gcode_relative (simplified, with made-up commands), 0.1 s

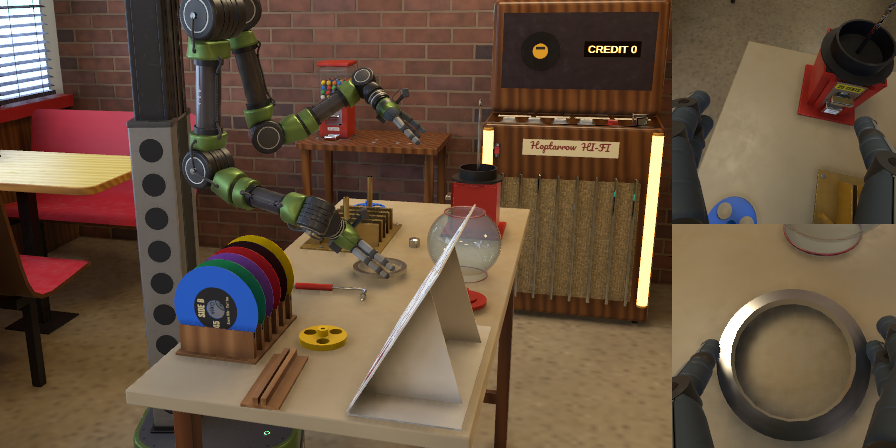R 473 -283 28, 74 13 -66, 23 -97 6, 126, tips 0 -66 146, 12 84 141, -12 79 143. L 602 222 253, 74 -10 -67, -13 -99 0, 126, tips 0 74 145, 12 -72 147, -12 -72 147. Base. Camera 420 -2177 690, -3 96 -28, 100 2 -2

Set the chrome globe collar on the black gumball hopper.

T1 G91 G1 X4.7 Y7.1 Z17.0 A-0.1 B0.1 C0.2 S115.5
T1 M100 (middle) 0.0 -0.9 0.1
